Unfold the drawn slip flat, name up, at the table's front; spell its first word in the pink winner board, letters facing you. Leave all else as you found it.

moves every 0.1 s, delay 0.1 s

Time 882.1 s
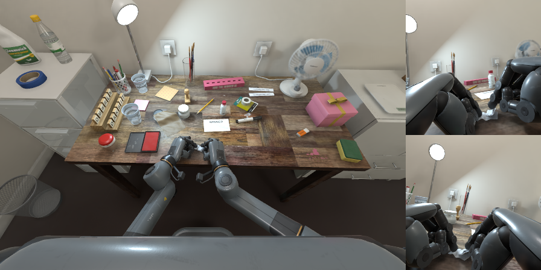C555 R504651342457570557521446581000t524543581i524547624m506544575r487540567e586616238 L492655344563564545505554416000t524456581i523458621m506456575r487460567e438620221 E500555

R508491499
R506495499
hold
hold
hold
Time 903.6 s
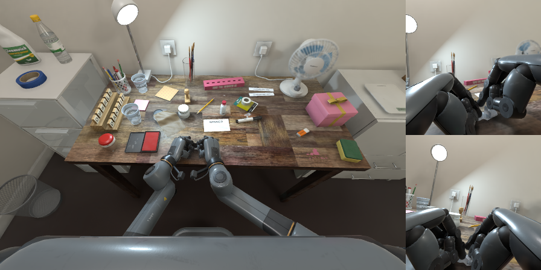C555 R499651344457569557521446581000t524543581i524547624m506544575r487540567e581617241 L492654344563564545505554416000t524456581i523459621m506456575r487460567e438620221 E500555

R502501500
R503500499
R503500498
R504500498
R505501498
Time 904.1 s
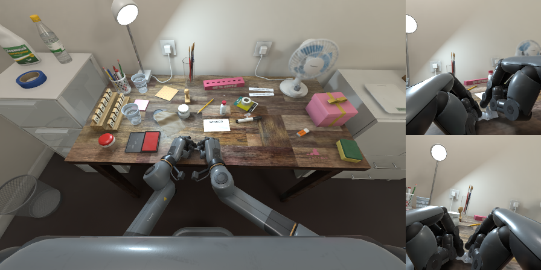C555 R501651343457570557521446581000t524543581i524547624m506544575r487540567e582617240 L492654344563564545505554416000t524456581i523459621m506456575r487460567e438620221 E500555

R505502498
R504502498
R504503498
R503504498
R502504499
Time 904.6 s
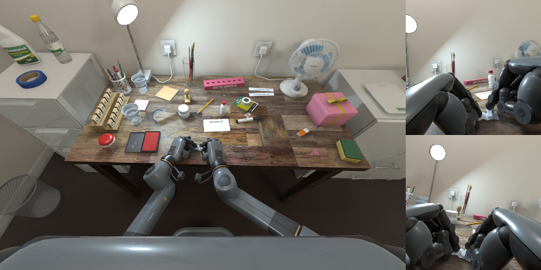C555 R503653341457569557521446581000t524543581i524547624m506544575r487540567e584616239 L491654344563564545505554416000t524456581i523459621m506456575r487460567e438620221 E500555

R502504499
R501505499
R500504500
R499502501
hold
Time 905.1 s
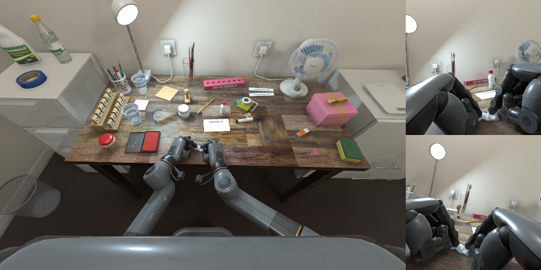C555 R503654341457569557521446581000t524543581i524548624m506544575r487540567e584616239 L491654344563564545505554416000t524456581i523459621m506456575r487460567e438620221 E500555

R500501500
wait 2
R500499500
R500498500
R499497501
R499496502
R498495502
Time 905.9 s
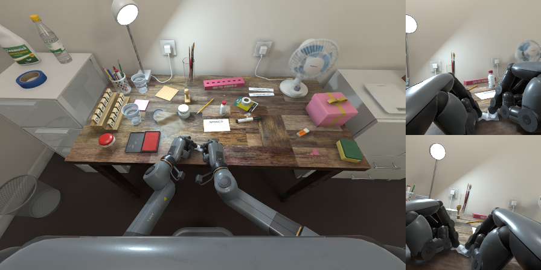C555 R503653341457570557521446581000t524543581i524547624m506544575r487540567e584616239 L491654344563564545505554416000t524456581i523459621m506456575r487460567e438620221 E500555

R498495501
R499494501
R500494501
R501494500
R503494500
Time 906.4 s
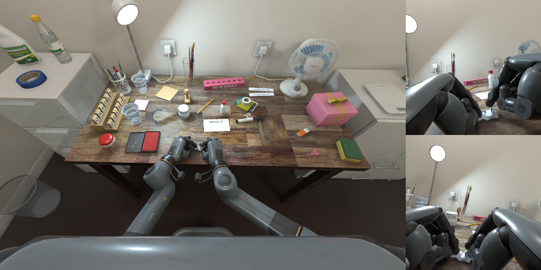C555 R502650341457570557521446581000t524543581i524547624m506544575r487540567e584616238 L492654344563564545505554416000t524456581i523459621m506456575r487460567e438620221 E500555

R506494500
R508495499
R505497499
R502500500
hold
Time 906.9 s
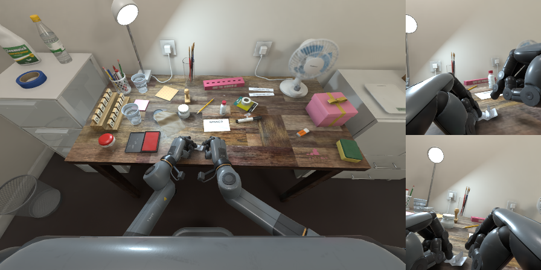C555 R505648341457570557521446581000t524543581i524547624m506544575r487540567e586615236 L491654344563564545505554416000t524456581i523459621m506456575r487460567e438620221 E500555

hold
R502498500500497498500
R504496499500494496500
R505493498500491494500
R506492497499488493500
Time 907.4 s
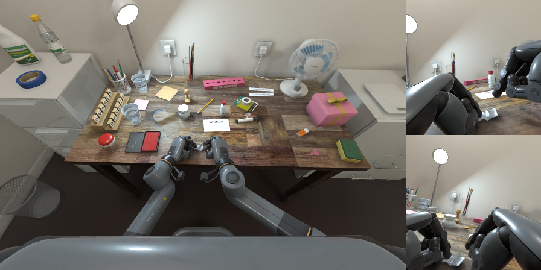C555 R507646340456572554511445583000t524543581i524547624m506544575r487540567e591613237 L492654344563564545505554416000t524456581i523459621m506456575r487460567e438620221 E500555

R507491496499487492500e527483511
R508490497499486492500e530479515
R508490497499486492500e530477518
R507491497500486492500
R507492497500487492500
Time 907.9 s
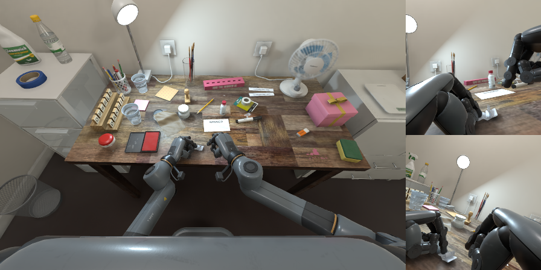C555 R511640338456580540477447582000t524543581i524547624m506544575r487540567e606602245 L491654344563564545505554416000t524456581i523459621m506456575r487460567e438620221 E500555

R506492497499489493500
R504494498499492495500
R503497499499494497500
R502498500
hold
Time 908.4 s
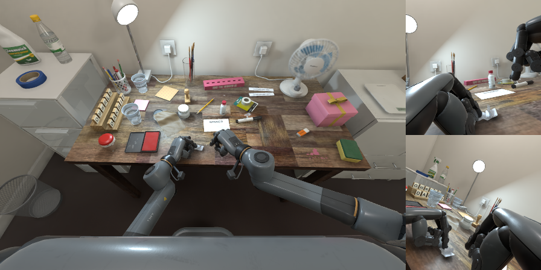C555 R513638336457584534465450579000t524543581i524547624m506544575r487540567e613592252 L491654344563564545505554416000t524456581i523459621m506456575r487460567e438620221 E500555

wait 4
R499501500
R498501500
hold
hold
hold
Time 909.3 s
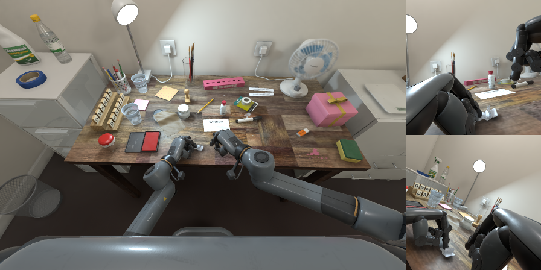C555 R513638336457584534465450579000t524543581i524548624m506544575r487540567e613593252 L491654344563564545505554416000t524456581i523459621m506456575r487460567e438620221 E500555

Rt500501502i500504501
Rt499499516i502518505m500501511
R500500501t496482537i504539505m500514533
Rt494454539i505548500m500544545
Rt495449524i504542495m500558535
Rt497462506m500542515
Rt499482498m500522501
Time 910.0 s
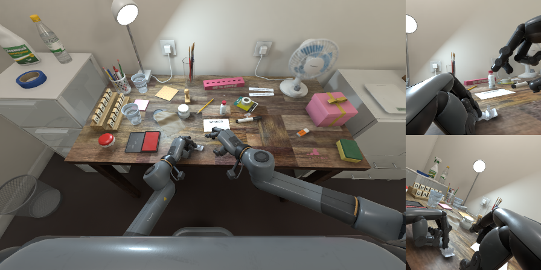C555 R513638336457584534465450579078t517499624i528597626m506591625r487540567e613593252 L491654344563564545505554416000t524456581i523459621m506456575r487460567e438620221 E500555

Rt500493499m500511500
Rt500497499m500507500
hold
R500500500500499499500t500503501i500498500m500495500
R500500500500498499500t500509502i499493500m500489500
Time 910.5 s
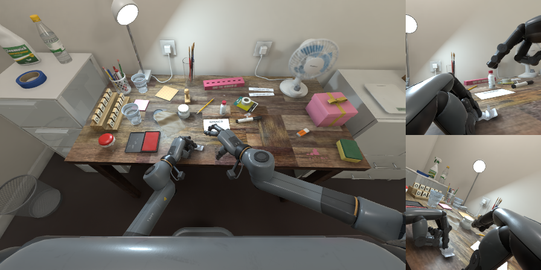C555 R513638336457584534465450579096t517487622i529602625m506606625r487540567e613592253 L491654344563564545505554416000t524456581i523459621m506456575r487460567e438620221 E500555

R500500501500497499500t500514502i499491500m500488500
R500501501500496498500t500513501i499493499m500488500
R499501501500496497500t500510500i499493499m500488500
R498501501500495497500t500509499i499491499m500488500
R498501501500494496500t500510500i499490500m500488500
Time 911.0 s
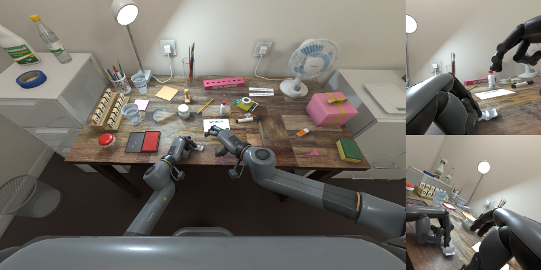C555 R512638336458585531456451576063t517506624i527587625m506586625r487540567e615589256 L491654344563564545505554416000t524456581i523459621m506456575r487460567e438620221 E500555

R499501501499493496500t500510500i499489500m500488500
R499500502499493496500t500511500i499488500m500488500
R499501502500493495500t500509500i499488500m500488500
R499501501500492495500t500509500i499487500m500488500
R499501501499492496500t500510500i499488500m500494500
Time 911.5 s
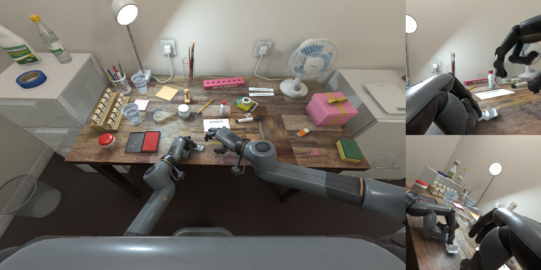C555 R512639337462589525442456569030t517521624i525568625m506567625r487540567e616581265 L492654344563564545505554416000t524456581i523459621m506456575r487460567e438620221 E500555

R499501501499493496500t500511500i499494500m500494500
R498501501500493495500t500501499i500498499m500498499
R498501501500492495500t500504499i500496499m500494499r500500498
R498501501499492496500t500503500i500499500m500498500r500500501
R499501502499493496500r500500501
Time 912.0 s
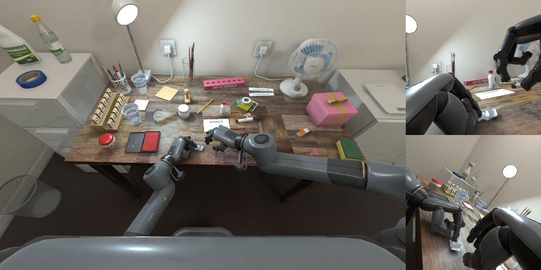C555 R511639337466592520431461561015t517529623i525560624m506560624r487540566e616573274 L492654344563564545505554416000t524456581i523459621m506456575r487460567e438620221 E500555

R499501502499493495500r500500501
R499501501500492495500t500503499i500498499m500499499r500500499
R499501501500492496500t500502500i500499500m500501500r500500499
R499501501499493496500i500501500m500501500
R498501501499493495500i500501500r500500501
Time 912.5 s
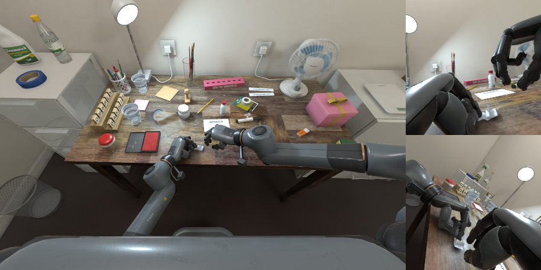C555 R511640337471595515420468551010t517533623i525559624m506560624r487540566e614565282 L491654344563564545505554416000t524456581i523459621m506456575r487460567e438620221 E500555

R496503502499493495500
R491507504499494496500
R487509505500495496500
R486510504500497497500
R487509504
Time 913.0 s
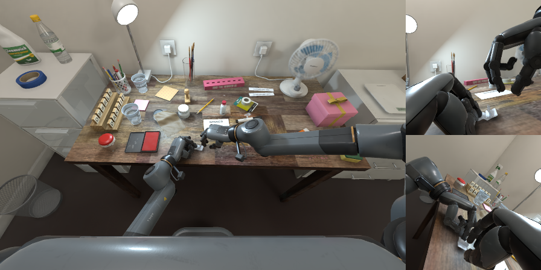C555 R506643339477597511413475541010t517533624i525560624m506560624r487540567e607560292 L491654344563564545505554416000t524456581i523459621m506456575r487460567e438620221 E500555

R488508503
R490506503
R493505502499500499500
R496504501
R498502501500500500500
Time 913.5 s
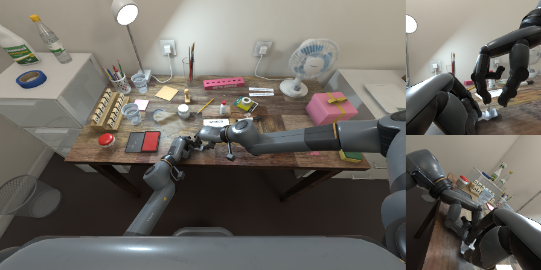C555 R501647340478597510412476541010t517533624i525560624m506560624r487540567e602562295 L491654344563564545505554416000t524456581i523459621m506456575r487460567e438620221 E500555

R499501500
hold
hold
hold
R499502501
R497503502
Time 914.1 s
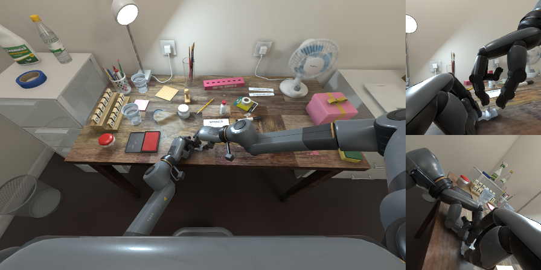C555 R500648340478597510412476541010t517533624i525560624m506560624r487540567e602563295 L491654344563564545505554416000t524456581i523459621m506456575r487460567e438620221 E500555

R497504503
R497504503
R497504502
R498504501
R499504501
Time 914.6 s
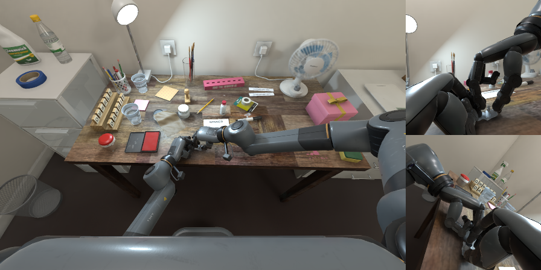C555 R499649341478597510412476541010t517533624i525560624m506560624r487540567e600565296 L492654344563564545505554416000t524456581i523459621m506456575r487460567e438620221 E500555

R500504501
R500503500i500501501
R500503500
hold
R500502501
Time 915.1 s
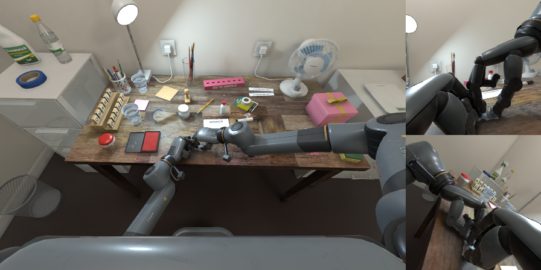C555 R499650341478597510412476541010t517533624i525560625m506560624r487540567e600566296 L491654344563564545505554416000t524456581i523459621m506456575r487460567e438620221 E500555

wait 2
R502502500500500499500t500502500i500499500m500498500
R503502499499500498500t500504499i500498500m500499500r500500499
R501501500498500496500t500502500m500498500
R498501501497500494500i500499500
R497501501496500493500
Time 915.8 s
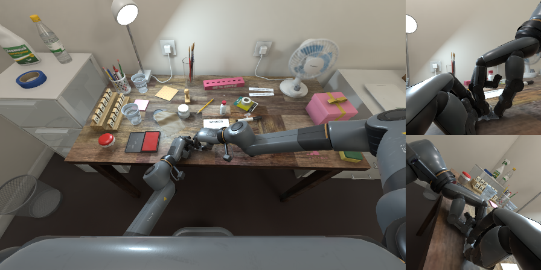C555 R500651341482598508411480542006t517536623i524558625m506559624r487540566e597561299 L491654344563564545505554416000t524456581i523459621m506456575r487460567e438620221 E500555

R498501501497500493500
R499501501497500493500
R500501501497499494500
Rm500501501
Ri500501500
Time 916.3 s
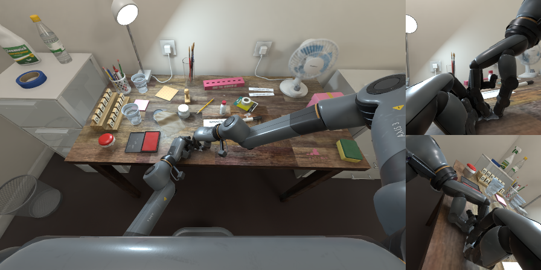C555 R500651341493600503410493542005t517536624i524558625m506558624r487540566e589550306 L492654344563563545505554416000t524456581i523459621m506456575r487460567e438620221 E500555

R500501500
hold
Rm500501500
hold
Rt500504500i500498500m500497500
Rt500506500i500496500m500495500
Ri500496500m500495500
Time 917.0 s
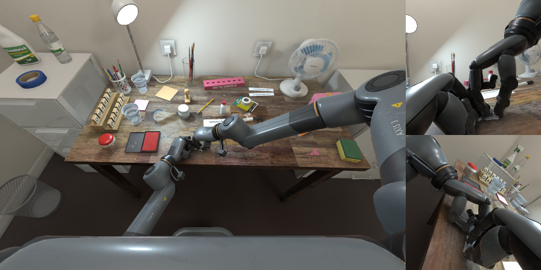C555 R500651341493600503410493542001t517538624i524556625m506556625r487540566e589550306 L491654344563564545505554416000t524456581i523459621m506456575r487460567e438620221 E500555

Rt500506500i500495500m500494500
Rt500507500i499495500m500494500
Ri499494499m500494499
Rt500507498i500496499m500496498
Rt500512496i499493498m500494497r500500499
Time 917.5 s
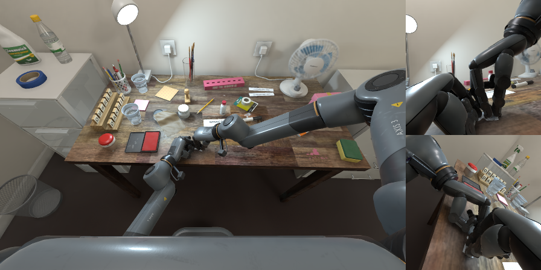C555 R500651341493600503409493542000t517540626i524554626m506552626r487540566e589550306 L492654344563564545505554416000t524456581i523459621m506456575r487460567e438620221 E500555

Rr500500497
hold
R501502501r500500497
Rr500500497
hold
Rt501512497r500501498
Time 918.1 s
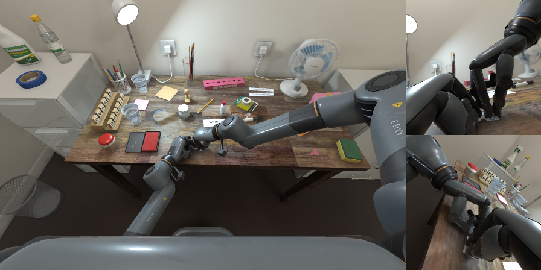C555 R500651341493600503409493542000t517540625i524553626m506552626r487540561e589550306 L492654344563564545505554416000t524456581i523459621m506456575r487460567e438620221 E500555

hold
Rr500501499
Rm500494497
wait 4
R501500500
R501499500
